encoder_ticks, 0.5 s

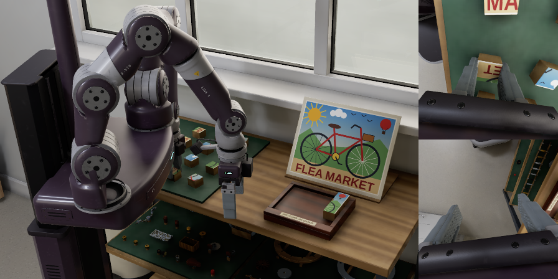R joints -22 8 26 116 0 30 22, 341 -74 251, 0 0 -100, 0 100 0, 94. L joints 93 38 48 115 0 -21 -118, 50 382 35, 0 0 -100, 43 90 0, 35. Torso joints 760. Base. Camera 585 -1274 1085, -21 85 -48, 98 21 -6
1797,2141,2342,3373,2047,2385,2300,94,3106,2485,2594,3357,2048,1807,702,35,760,0,0,2048

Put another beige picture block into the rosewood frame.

1798,2141,2342,3372,2048,2385,2298,94,2960,2361,2575,3476,2052,1830,901,27,760,0,0,2048
